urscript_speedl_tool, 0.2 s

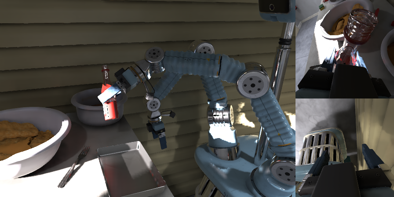R 69 642 1045, 20 98 7, -34 1 94, 94. L -141 296 735, -77 52 -38, -10 49 87, 49. Camera 1206, 1 37 93, 100 -1 0

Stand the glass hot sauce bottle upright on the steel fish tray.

speedl(in_tool([0.000, 0.000, 0.000, 0.00, 0.00, 0.00]), a=5) # right
rq_move(0) # right
speedl(in_tool([-0.136, -0.130, 0.029, -0.24, 0.10, -0.64]), a=5) # left
rq_move(149) # left
